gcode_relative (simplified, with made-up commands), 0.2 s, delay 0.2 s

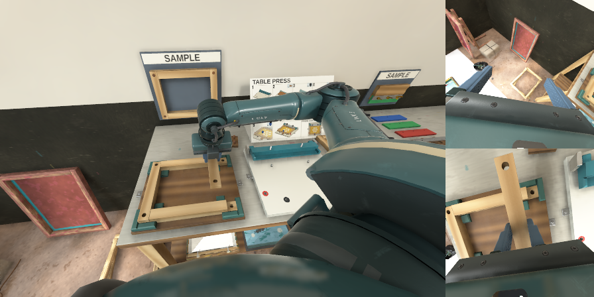R 426 -255 121, 27 -15 -95, -49 -87 -1, 31. L 330 418 320, 75 11 -66, 7 -99 -9, 110. Base. Head -37 41. Camera 96 -51 503, 60 -45 -66, -60 -80 0

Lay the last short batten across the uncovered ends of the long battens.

T1 G91 G1 X-26.1 Y-11.9 Z-20.8 A0.7 B2.7 C0.0 S0.0
